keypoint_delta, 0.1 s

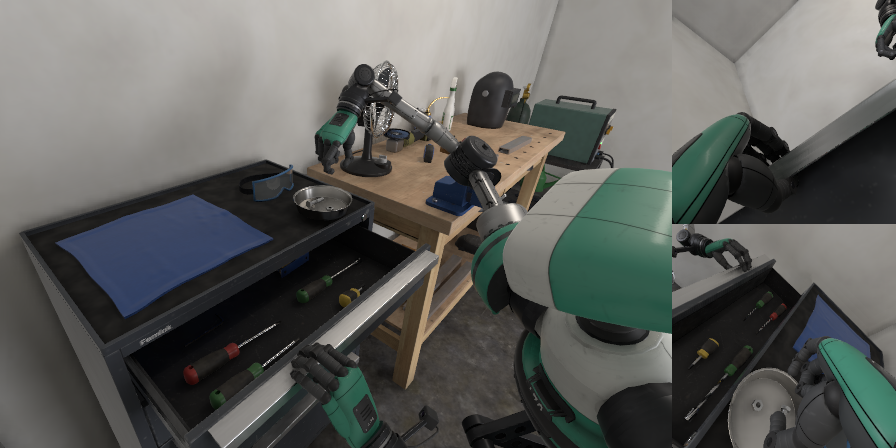R 18 318 800, 0 100 0, -56 0 -83, 28, tips 16 17 107, 16 77 108, 6 44 74, -10 40 66, -22 39 60. L -22 480 386, -76 14 64, 10 99 -10, 13, tips 16 -35 123, 21 -63 125, 5 -63 125, -13 -63 122, -28 -61 109. Camera 1398, 2 50 87, 100 -4 0

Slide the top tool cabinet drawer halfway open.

R490524502491499496509499503t501505499i501494500m500500500r500500500l500500500 L500500499503510499500501501t500501500i500499500m500499500r500499500l500498500
